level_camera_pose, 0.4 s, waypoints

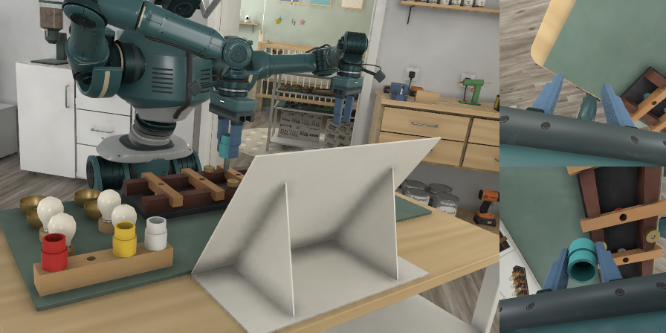R -20 284 1016, 0 100 0, -57 0 83, 37. L 289 254 1345, 0 100 -1, -57 -1 -82, 56. Base. Camera 444, 3 30 95, 100 -10 0
R495571504500600500443500583037 L572563586500600499443499418056 B500500500

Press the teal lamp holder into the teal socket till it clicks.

R514573535500600500443500582001
